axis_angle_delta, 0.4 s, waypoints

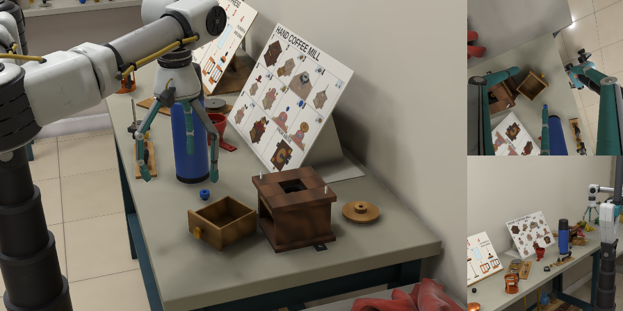R 285 -418 196, 0 0 -100, -46 89 0, 128, tips 0 -70 200, 61 35 200, -61 35 200. Base. Camera -61 -1370 733, 38 80 -46, 89 -45 -4

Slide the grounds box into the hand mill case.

position: 1.7 1.5 -4.2; rotation: -0.02 0.01 1.00 7.3; gripper: 9.3; thumb: 0.0 1.9 0.0; index: -1.6 -0.9 0.0; middle: 1.6 -0.9 0.0
base: 0.0 0.0 0.0
